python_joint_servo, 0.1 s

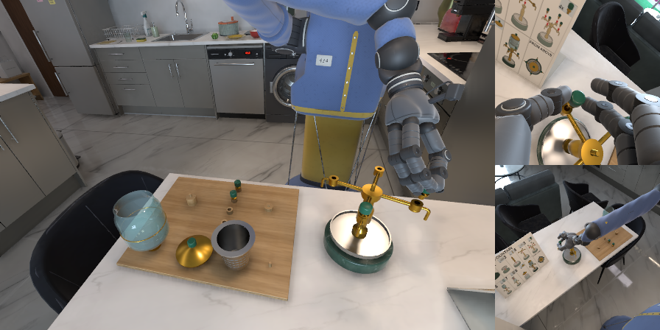R joints 117 8 -105 106 -56 -24 -134, 817 251 1031, 67 35 -66, 66 -69 31, 18, tips 0 -19 177, 15 27 178, -15 16 180. Torso joints 545. Base. Camera 1258 102 1343, -72 -36 -59, -40 92 -7
arm.servo_j([2.050, 0.145, -1.840, 1.853, -0.973, -0.413, -2.331])
arm.gripper.move(0.018)
arm.move_thumb(0.000, -0.019, 0.177)
arm.move_index(0.015, 0.027, 0.178)
arm.move_middle(-0.015, 0.016, 0.180)
torso.move(0.545)
base.move(0.000, 0.000, 0.000)

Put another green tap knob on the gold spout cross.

arm.servo_j([2.042, 0.145, -1.845, 1.859, -0.971, -0.422, -2.328])
arm.gripper.move(0.003)
arm.move_thumb(0.000, -0.009, 0.174)
arm.move_middle(-0.015, 0.001, 0.174)
